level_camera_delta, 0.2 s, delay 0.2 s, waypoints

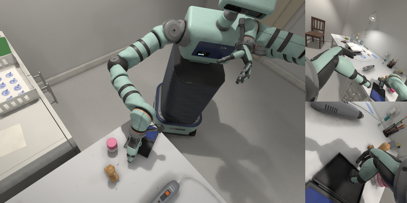R 18 720 246, 5 99 13, -40 14 -91, 13, tips 14 21 91, 14 57 91, 5 36 63. L 323 403 445, -78 42 -46, -50 3 87, 81, tips 13 10 103, 18 -89 104, 3 -89 105. Camera 719, 11 81 58, 99 -13 0

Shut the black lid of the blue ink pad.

R500501500500500500492t500505500i501494501m501500500 L500500500500500500500
